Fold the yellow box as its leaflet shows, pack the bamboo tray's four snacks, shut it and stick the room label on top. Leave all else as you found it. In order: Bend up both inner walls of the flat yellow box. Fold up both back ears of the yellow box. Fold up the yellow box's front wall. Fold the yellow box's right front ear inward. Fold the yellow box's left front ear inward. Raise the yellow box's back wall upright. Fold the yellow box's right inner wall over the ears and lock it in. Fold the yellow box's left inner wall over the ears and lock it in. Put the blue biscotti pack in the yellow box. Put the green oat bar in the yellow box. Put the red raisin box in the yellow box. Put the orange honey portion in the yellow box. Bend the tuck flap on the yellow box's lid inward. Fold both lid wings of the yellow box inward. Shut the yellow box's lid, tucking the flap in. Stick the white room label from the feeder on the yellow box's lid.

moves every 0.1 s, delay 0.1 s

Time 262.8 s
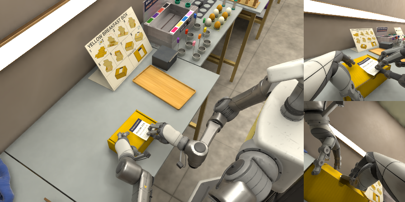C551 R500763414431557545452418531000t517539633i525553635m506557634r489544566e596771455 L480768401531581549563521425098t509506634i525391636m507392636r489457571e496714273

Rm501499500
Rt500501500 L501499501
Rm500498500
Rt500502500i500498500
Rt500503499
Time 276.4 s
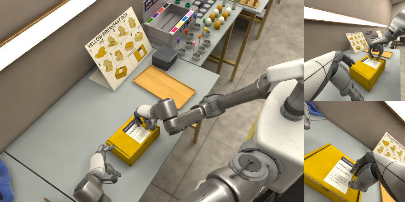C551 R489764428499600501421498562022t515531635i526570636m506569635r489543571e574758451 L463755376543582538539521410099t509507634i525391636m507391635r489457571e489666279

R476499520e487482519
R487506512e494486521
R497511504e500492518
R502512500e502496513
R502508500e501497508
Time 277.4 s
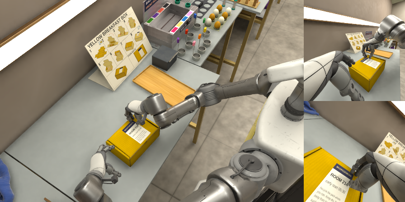C551 R480766434498600501421498562020t516532634i526569635m506569635r489543571e569748464 L463755376544582538539521410099t509507634i525391636m507391635r489457571e489666279

R482494474e472466502
R488503483e482475504
R497510494m499500500e494487507
R502512501e501497505
R502509501
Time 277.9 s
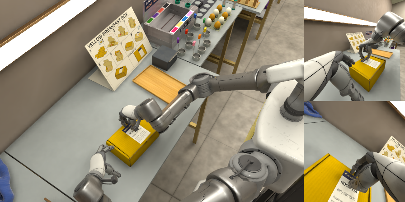C551 R474767427498600502421498562020t516532634i526568635m507568635r489543571e562737467 L463755376544582538539521410099t509507634i525391636m507391635r489457571e489666279

hold
R502503501
R501495501e495490506
R506489498m501501501e493481512
R517488489e493479513
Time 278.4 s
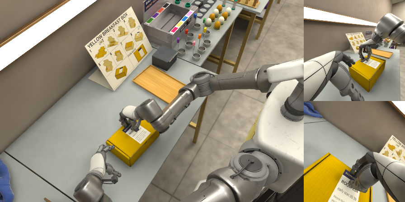C551 R474766427498600501421498562020t516532634i526568635m506568635r489543571e561734469 L463755376544582538539521410099t509507634i525391636m507391635r489457571e489666279

R527492480e495481511 L503498500
R531496477e496487506
R526500480e496489503
R515507489e496491502
R505512497e499496502
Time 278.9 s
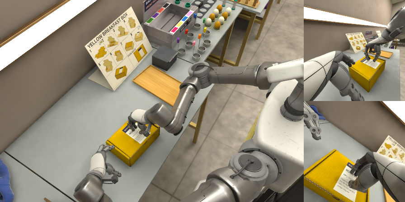C551 R487765418498600501421497562020t516532634i526568635m507569636r489543571e559727473 L463755376543582538539521410099t509507634i525391636m507391635r489457571e489666279

R501513500
R502510500
Rm499500500
R502503500
R501493500
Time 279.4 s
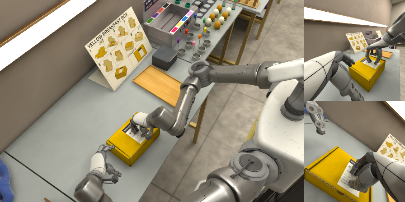C551 R487767418497600501421497562020t516533634i526569635m507569635r489543571e560727474 L464755376543582538539521410099t509507634i525391636m507391635r489457571e489666279

R501486500
R502486500
hold
R502498500
hold
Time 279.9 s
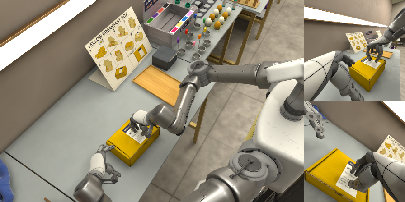C551 R487763418498600501421498562020t516532634i526568635m506569635r489543571e559726474 L463755376543582538539521410099t509507634i525391636m507391635r489457571e489666279

hold
hold
R502499501
hold
hold
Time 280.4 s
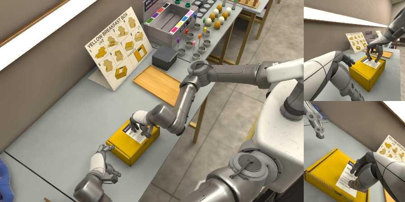C551 R487764418498600501421498562020t516532634i526568635m506569635r489543571e559726474 L463755376543582538539521410099t509507634i525391636m507391635r489457571e489666279

hold
R510486508504500504500t499497500i500504500m500503500
R519474518507500509500t499494500i500507500m500507500
R527474528509500512500t499491500i500510500m500510500e515489529
R531482535509500511500i500507500e522491535
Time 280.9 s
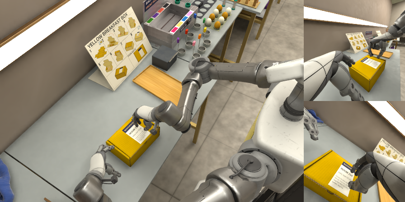C551 R492756424488599509422485561031t515527634i526575635m506575635r489543571e562724481 L463755376544582538539521410099t509507634i525391636m507391635r489457571e489666279

R533487539509500511500e527493535
R533488540509500511500e530495534
R533488540510500511500e532493534
R532489537509501510500e532492532
R522493524506501506500
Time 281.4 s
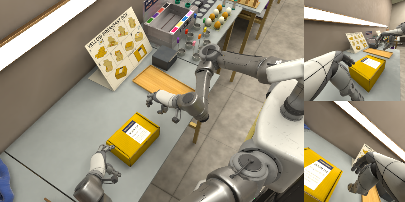C551 R507749445468592524428460556039t514523634i526579635m506579635r489543571e578720499 L463755376544582538539521410099t509507634i525391636m507391635r489457571e489666279

hold
R501500501501500500500
R500500500
hold
hold
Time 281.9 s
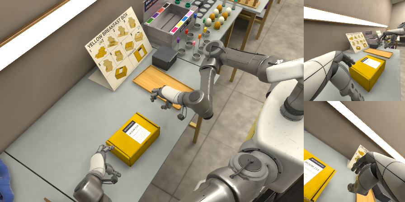C551 R509749447467591526428458556039t514523634i526579635m506579635r489543571e580720500 L463755376544582538539521410099t509507634i525391636m507391635r489457571e489666279

hold
R502499500
R502499500
hold
hold
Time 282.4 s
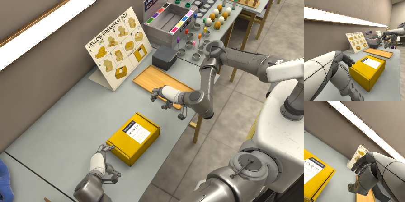C551 R510749447467591526428458556039t514523634i526579635m506579635r489543571e580720500 L463755376543582538539521410099t509507634i525391636m507391635r489457571e489666279

hold
hold
hold
hold
hold
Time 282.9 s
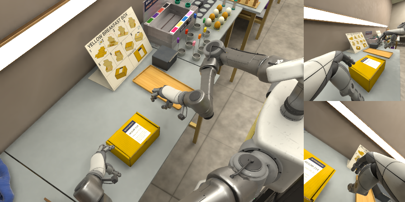C551 R510749447467591526428458556039t514523634i526579635m506579635r489543571e580720500 L463755376543582538539521410099t509507634i525391636m507391635r489457571e489666279

done
